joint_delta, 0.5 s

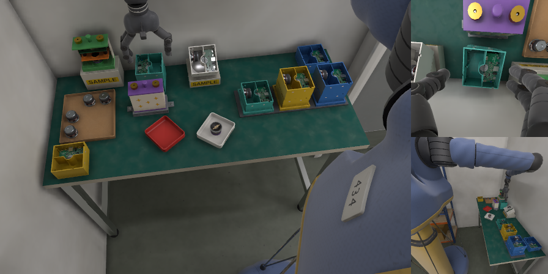R joints 80 67 -97 86 -74 -3 86, 720 -633 162, 0 0 -100, 92 39 0, 112, tips 0 -69 176, 15 66 178, -15 66 178. Torso joints 893. Base. Camera 286 126 980, 15 -50 -85, -96 -27 -1

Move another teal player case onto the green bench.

R488486500481512492511501t500500500i500500500m500500500 B500500500
